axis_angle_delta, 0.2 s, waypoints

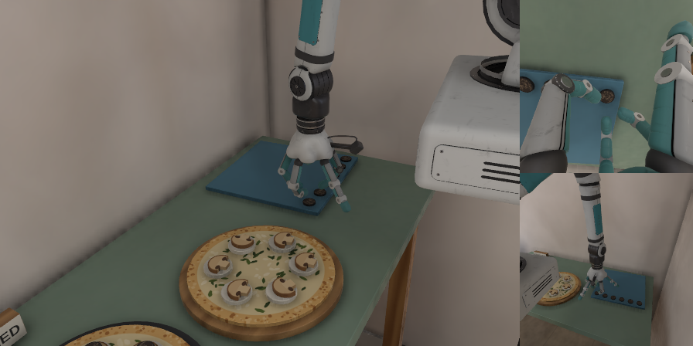R 426 -146 46, 0 0 -100, 75 66 0, 35, tips 0 -26 133, 111 -36 131, 15 20 132, -15 20 132, -113 -37 129. Base. Camera 107 694 574, 41 -78 -47, -89 -44 -5

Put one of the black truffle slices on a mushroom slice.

position: 0.3 0.0 -0.1; rotation: -0.01 0.03 -1.00 1.4; gripper: 3.5; thumb: 0.0 0.0 0.0; index: 0.3 -0.1 -0.3; middle: 0.0 0.0 0.0; ring: 0.0 0.0 0.0; little: 0.0 0.0 0.0
